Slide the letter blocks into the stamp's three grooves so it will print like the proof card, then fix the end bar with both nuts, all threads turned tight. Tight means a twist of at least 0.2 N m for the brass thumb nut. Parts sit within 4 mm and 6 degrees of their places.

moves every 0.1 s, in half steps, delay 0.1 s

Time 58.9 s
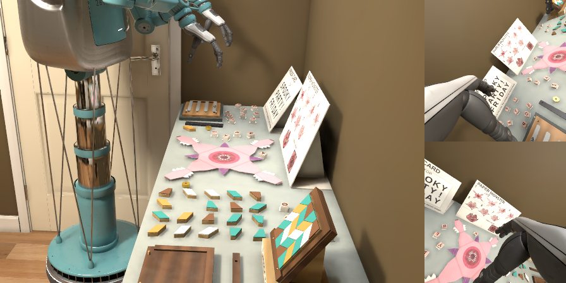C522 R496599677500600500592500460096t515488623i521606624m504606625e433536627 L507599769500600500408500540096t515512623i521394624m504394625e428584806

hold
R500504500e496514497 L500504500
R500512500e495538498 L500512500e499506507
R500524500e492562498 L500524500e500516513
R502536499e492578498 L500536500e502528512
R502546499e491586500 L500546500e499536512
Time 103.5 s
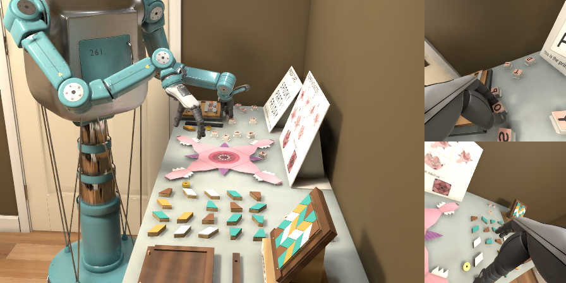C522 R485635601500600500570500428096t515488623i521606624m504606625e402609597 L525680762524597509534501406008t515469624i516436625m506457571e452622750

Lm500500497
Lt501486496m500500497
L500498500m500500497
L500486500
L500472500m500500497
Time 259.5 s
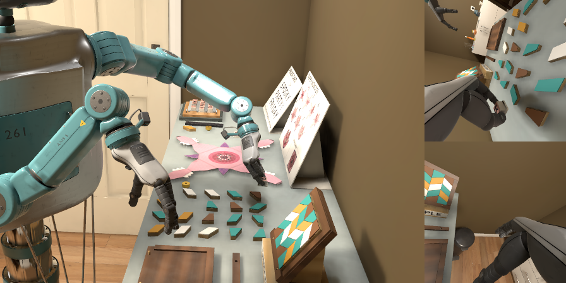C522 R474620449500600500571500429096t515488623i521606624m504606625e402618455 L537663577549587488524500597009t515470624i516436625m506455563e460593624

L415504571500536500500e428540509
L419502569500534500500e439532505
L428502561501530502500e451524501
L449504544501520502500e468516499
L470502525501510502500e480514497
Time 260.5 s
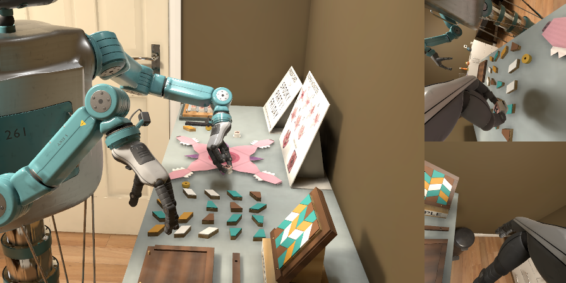C522 R474620449500600500571500429096t515488623i521606624m504606625e402618455 L516664595543587475551500586009t515470624i516436625m506455563e443603625

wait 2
B499502501
B497507504
B494514510
B491522516
B488531521
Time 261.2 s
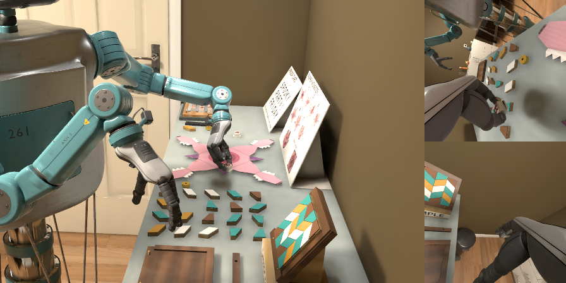C522 R477620455500600500572500431096t515488623i521606624m504606625e406618461 L516664602544587476549499587009t515470624i516436625m506455563e442603632

B484538525
B481544530
B479550534
B477555538
B475558540
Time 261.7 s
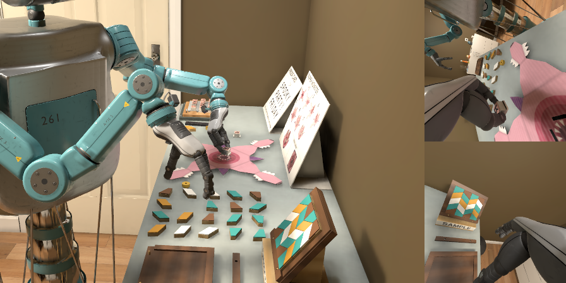C522 R494620491500600500579500439096t515488623i521606624m504606625e423618491 L515664640546587481539500592009t515470624i516436625m506455563e439603665

B474560542
B473562543
L498500501500502500500 B473562544
B473561543
B474560541
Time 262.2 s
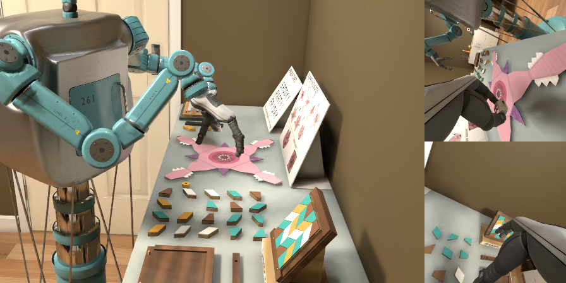C522 R510620545500600500588500453096t515488623i521606624m504606625e441618534 L507664696548587488524500597009t515470624i516436625m506455563e427603708

B475558539
B477553537
B479548534
B482543530
B485536525
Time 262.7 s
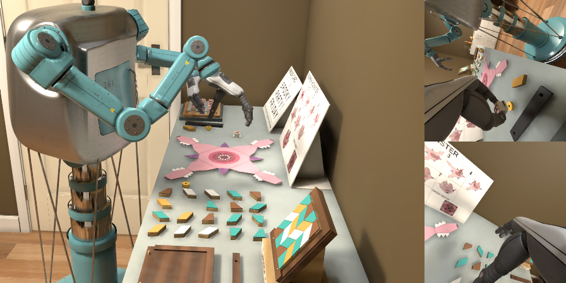C522 R516620594500600500594500466096t515488623i521606624m504606625e449618571 L492664743549587495510500600009t515470624i516436625m506455563e412603742

B488529520
B491522515
B495513509
B498505504
hold
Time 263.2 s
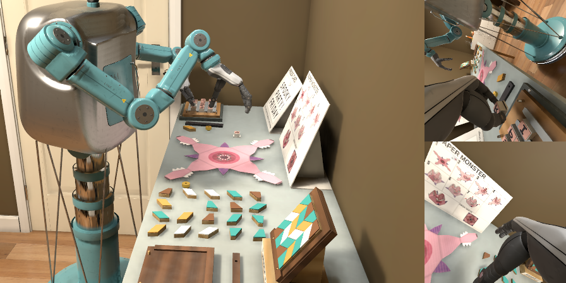C522 R517620615500600500596500472096t515488623i521606624m504606625e451618585 L483664762550587498504500600009t515470624i516436625m506455563e405603753

L501498497
hold
hold
hold
hold
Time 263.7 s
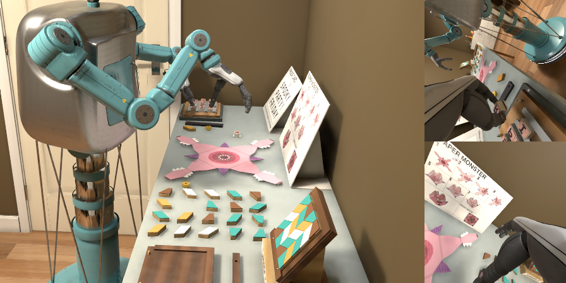C522 R517620614500600500596500472096t515488623i521606624m504606625e451618584 L484664762550587498504500600009t515470624i516436625m506455563e405603753

L499514498
L499526498
L497530499
L499524498
L500514500
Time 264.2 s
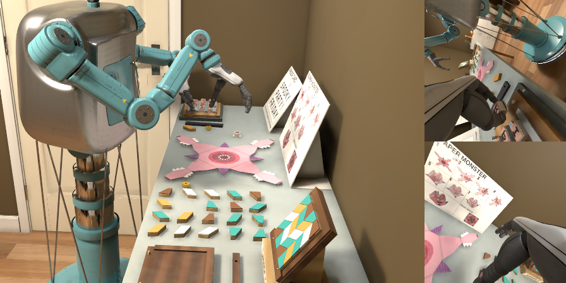C522 R517620614500600500596500472096t515488623i521606624m504606625e451618585 L483669761550587498504500600009t515470624i516436625m506455563e407605752

L500506500
hold
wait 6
L499500498
hold
hold
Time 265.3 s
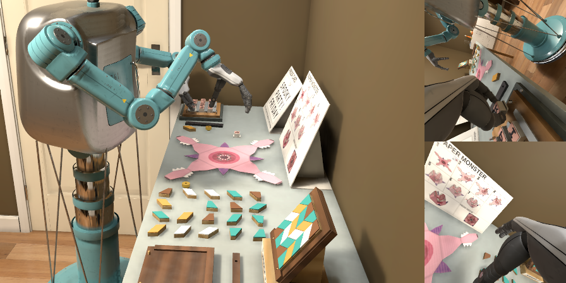C522 R517620614500600500596500472096t515488623i521606624m504606625e451618585 L483670761550587498504500600009t515470624i516436625m506455563e407606752

hold
L501506502500498500500
L501512502500494500500
L501514502t503486496
L501514502
L500512504
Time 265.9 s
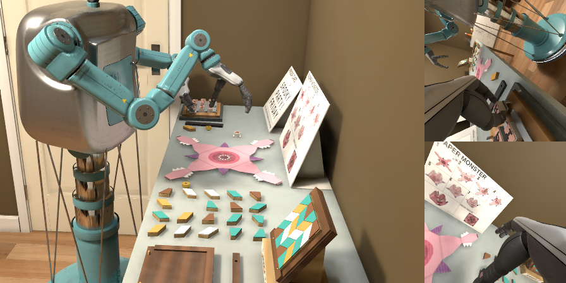C522 R517620614500600500596500472096t515488623i521606624m504606625e451618585 L483672761550587500501500600009t516470624i516436625m506455563e407607751

L499510507
L500504513
L501504522t501490497i501510497
L502502533500498500500t500497499i500503499
L502502538t500501500i500499500
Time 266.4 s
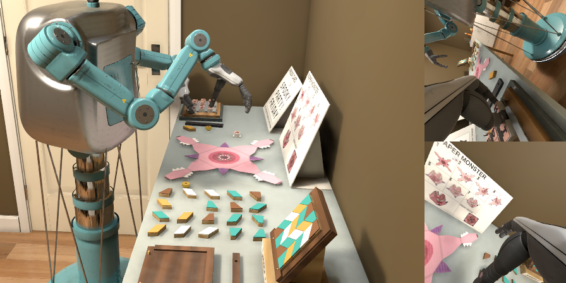C522 R517620614500600500596500472096t515488623i521606624m504606625e451618584 L483674765550587500501500600009t516470623i515436625m506455563e410607752

L502502524500500500500t501502500
L500502509t501502500i501499500
hold
Lt500501500i500499500
hold
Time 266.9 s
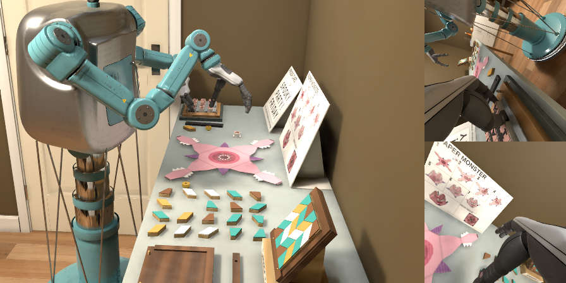C522 R517620614500600500596500472096t515488623i521606624m504606625e451618584 L484674769550587500501500600013t516472623i516433625m506455563e412607753

L500498500
L500488500
L504474498500498500500t500503500i500498500m500501503
L512458484500488504500t500504500i500497500m500501507e476478506
L525448466499474510500t499504501m500502507
L546460441497458515500i499498501m500500506
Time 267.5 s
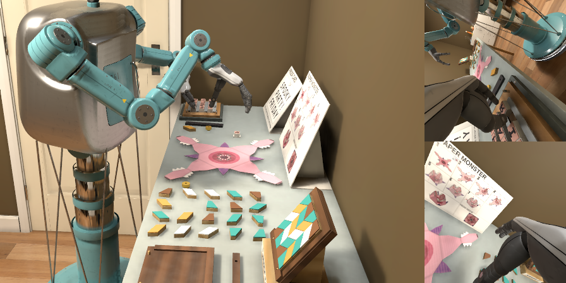C522 R517620614500600500596500472096t515488623i521606624m504606625e451618585 L485667767548588503494500600017t516476624i516431625m506457568e408603754

L565482422496446518500m500500505
L573496411494442519500i500499500m500500502
L573498408492440518500m500500502
L572498409488440516500
L573498411485440515500e554512507
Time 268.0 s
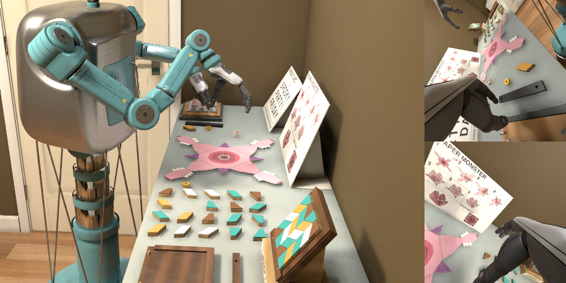C522 R517620614500600500596500472096t515488623i521606624m504606625e451618585 L501664747526595518447499585019t515477625i515429625m506457573e411601756

L573498411484440513500e563532495
L573498413484440513500e570548483
L573498416482440512500
L572502418480438509500
L566518424480440506500
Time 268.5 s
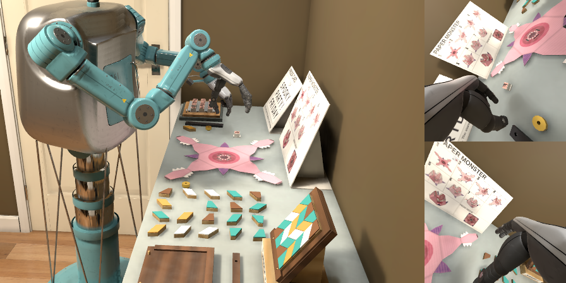C522 R517620614500600500596500472096t515488623i521606624m504606625e451618584 L520664724505599512411499546019t515477625i515429625m506457574e430613751

L555534434481444503500
L535540456486460503500
L515536478492478502500
L503524494497490499500
L500512500499496498500
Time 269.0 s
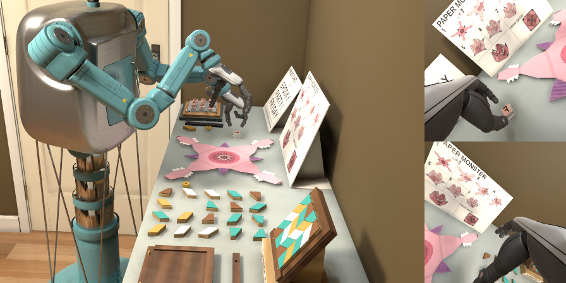C522 R517620614500600500596500472096t515488623i521606624m504606625e451618584 L530672711500600501401499511019t515477625i515429625m506457574e437626738

hold
L500502500
hold
hold
hold
L504514498
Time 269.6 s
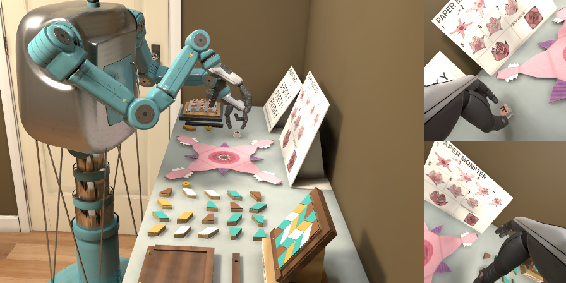C522 R517620614500600500596500472096t515488623i521606624m504606625e451618584 L530673711500600500400500510019t515477625i515429625m506457574e437626738

L507528496498502501500t500497500i500502500
L505532497t500494500i500507500
L504526498i500510500
L500516500t500495500i500504500
L500506500t500495500i500505500
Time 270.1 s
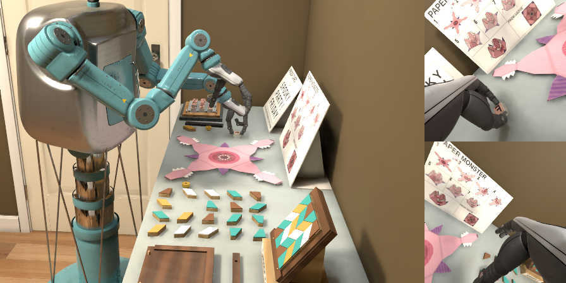C522 R517620614500600500596500472096t515488623i521606624m504606625e451618584 L531679710500600500401500511011t515472625i516436625m506457574e438628736

Lt500499500i500501500
Lt500495498i501508498m500499499
Lt501489497i502513496m500500497
Lt501485495i502515494m500500497
Li502514495m500500497
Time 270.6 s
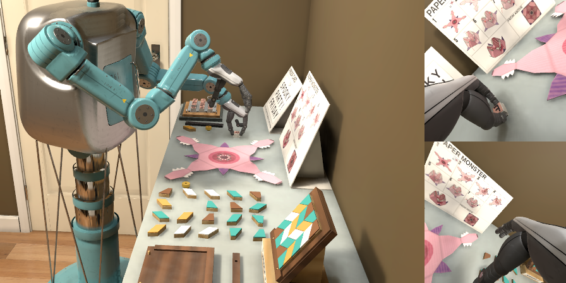C522 R517620614500600500596500472096t515488623i521606624m504606625e451618584 L531679710500600500401500511008t515470624i516439625m506457571e438628736

Lt501484495i502514495m500500497
L500498500m500500497
L500486500m500500497
L500470500
L497448504m500500497
